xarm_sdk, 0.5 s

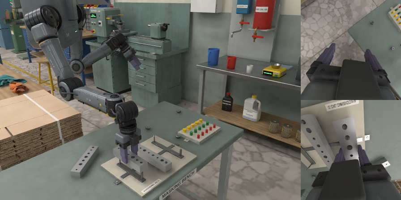R 467 -562 908, 0 0 -100, -67 -74 0, 42. L 429 202 1084, 56 0 -83, 0 -100 0, 94. Base. Camera 613 -1413 1526, -6 92 -39, 100 6 -2
right.set_servo_cartesian([466.7, -562.5, 908.5, 179.8, 0.1, -41.9])
right.set_gripper_position(377)
left.set_servo_cartesian([429.5, 202.1, 1084.4, -179.8, -34.4, 0.2])
left.set_gripper_position(850)
base.move(0.0, 0.0, 0.0)

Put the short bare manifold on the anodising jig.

right.set_servo_cartesian([467.0, -563.4, 898.9, 180.2, -0.2, -41.9])
right.set_gripper_position(260)
left.set_servo_cartesian([429.7, 202.1, 1084.5, -179.9, -34.4, 0.2])
